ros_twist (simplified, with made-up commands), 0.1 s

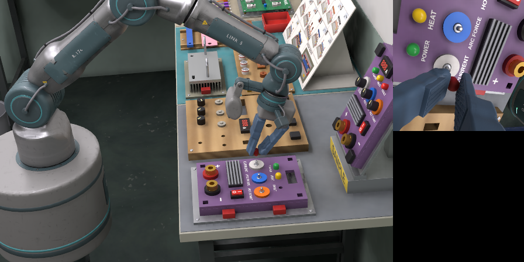R 521 -284 884, -31 10 -94, -90 28 33, 12. Base. Camera 1 -1546 1827, 24 81 -54, 94 -33 -7

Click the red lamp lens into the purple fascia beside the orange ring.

twist: {linear: {x: 0.031, y: -0.232, z: -0.012}, angular: {x: 0.00, y: 0.00, z: 0.00}}
gripper: {position: 0.007}
cmd_vel: {linear: {x: 0.000, y: 0.000}, angular: {z: 0.00}}
